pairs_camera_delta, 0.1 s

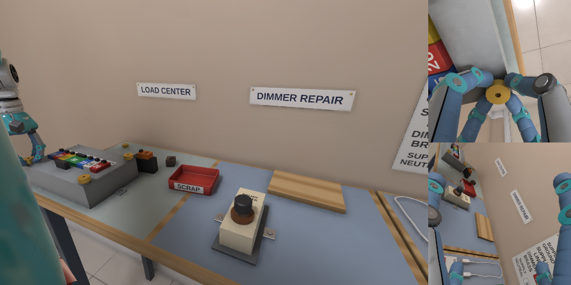R 400 6 -52, -64 -22 73, 76 -28 58, 126, tips 0 -73 123, 72 0 123, 0 72 123, -72 0 123. L -497 44 496, 0 93 37, 10 36 -93, 22, tips 0 16 123, 18 0 123, 0 -19 123, -17 0 123. Base. Head 48 22. Camera 1153, 0 -93 -37

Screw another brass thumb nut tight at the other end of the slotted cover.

R: position x=+0 y=+0 z=+0 | L: position x=+0 y=+0 z=-1 rotation rx=+0.0 ry=+26.0 rz=+10.2 grip=-17 thumb thumb_x=+0 thumb_y=-8 thumb_z=-5 index index_x=-11 index_y=+0 index_z=-6 middle middle_x=+0 middle_y=+12 middle_z=-6 ring ring_x=+10 ring_y=+0 ring_z=-6 | base forward=+0 left=+0 turn_left=+0.0
